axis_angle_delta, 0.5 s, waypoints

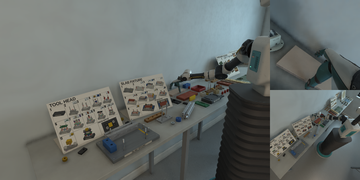R 423 -690 34, 5 -4 -100, 75 -65 7, 96, tips 15 -12 123, 24 105 124, 6 106 125, -10 40 66, -21 39 60. Base. Camera 585 1012 664, 14 -93 -35, -99 -13 -4

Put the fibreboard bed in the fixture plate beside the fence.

position: 0.0 0.0 -1.4; rotation: 0.13 0.03 -0.99 0.5; thumb: 0.0 0.0 0.0; index: 0.0 0.0 0.0; middle: 0.0 0.0 0.1; ring: 0.0 0.0 0.0; little: 0.0 0.0 -0.1
base: 0.0 0.0 0.0
